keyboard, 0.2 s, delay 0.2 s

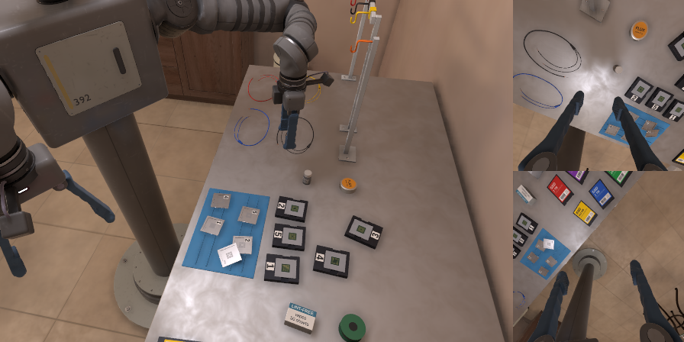R -302 457 271, 1 100 0, -75 0 -66, 124. L 80 620 688, -1 100 0, 12 0 -99, 60. Camera 771, 0 75 67, 100 1 0

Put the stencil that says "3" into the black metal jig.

R> a11 r2 s10 e1 L> a19 f13 s44 q2
